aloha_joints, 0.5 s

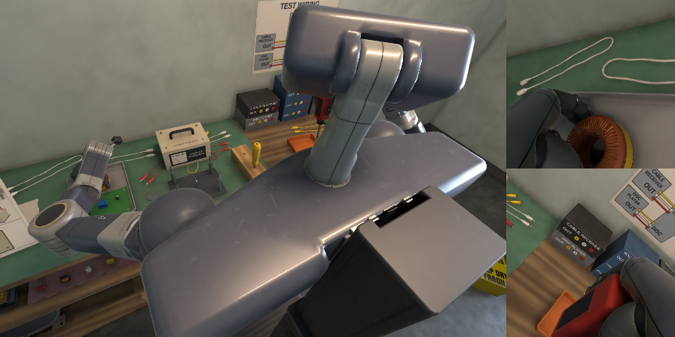R joints 84 79 -46 112 81 -100 19, 396 -373 321, 0 0 -100, 100 0 0, 36, tips 16 13 124, 21 64 126, 4 64 127, -13 54 121, -28 56 109. L joints 42 71 -92 51 42 -57 67, 661 407 27, 0 0 -100, -74 -67 0, 72, tips 15 -1 125, 24 -88 126, 7 -88 125, -10 -40 61, -21 -40 55. Torso joints 531. Base. Camera -118 230 789, 57 -38 -73, -48 -87 8
[0.732, 1.247, -1.598, 0.886, 0.727, -1.002, 1.161, 0.75, 0.015, -0.001, 0.125, 0.024, -0.088, 0.126, 0.007, -0.088, 0.125, -0.010, -0.040, 0.061, -0.021, -0.040, 0.055, 1.469, 1.383, -0.810, 1.959, 1.412, -1.744, 0.328, 0.37, 0.016, 0.013, 0.124, 0.021, 0.064, 0.126, 0.004, 0.064, 0.127, -0.013, 0.054, 0.121, -0.028, 0.056, 0.109, 0.531, 0.000, 0.000, 0.000]

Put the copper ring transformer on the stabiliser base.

[0.767, 1.336, -1.575, 0.979, 0.788, -1.097, 1.141, 0.60, 0.017, -0.039, 0.120, 0.023, -0.070, 0.124, 0.006, -0.069, 0.122, -0.010, -0.040, 0.058, -0.021, -0.040, 0.052, 1.473, 1.383, -0.806, 1.961, 1.416, -1.747, 0.327, 0.22, 0.018, 0.049, 0.115, 0.020, 0.041, 0.118, 0.004, 0.051, 0.121, -0.013, 0.054, 0.121, -0.028, 0.056, 0.109, 0.532, 0.000, 0.000, 0.000]
